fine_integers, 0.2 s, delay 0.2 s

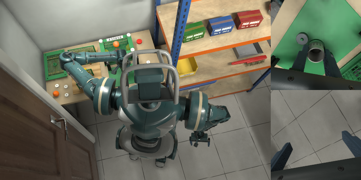R 56 -375 435, -29 -25 -92, -7 97 -24, 110. L 353 215 836, -1 0 -100, 66 75 0, 33. Base. Camera -313 -57 2205, 37 12 -92, 19 -98 -5
5573,-37537,43486,433,-28150,3585,11000,35260,21482,83587,-11037,-29354,3,3304,0,0,0

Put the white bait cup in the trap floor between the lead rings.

5577,-37545,43485,432,-28150,3586,11000,35259,21482,83487,-11038,-29357,0,4404,-22,1,1
